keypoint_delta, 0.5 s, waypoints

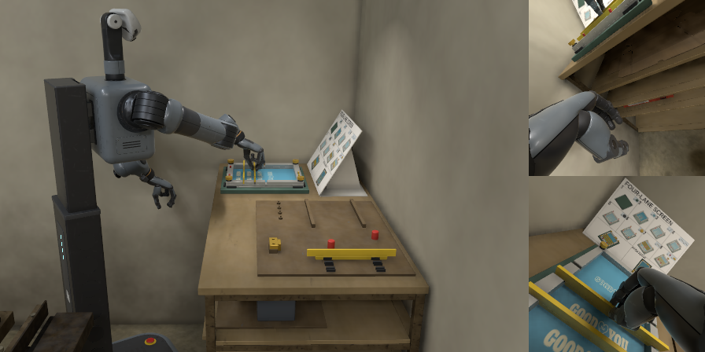R -34 651 2106, 7 100 2, 100 -7 6, 0, tips 17 39 123, 24 55 125, 6 55 125, -14 43 56. L -411 810 2067, 1 100 0, -86 1 -52, 30, tips 17 -24 124, 26 -70 125, 6 -70 125, -13 -41 66. Base. Camera 1597, 0 31 95, 100 -1 0

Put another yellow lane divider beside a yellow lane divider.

R500503499t505527488i499484493m500486492r500501500 L500500500496500497503499502t500500500i500500500m500500500r500500499 B500500500
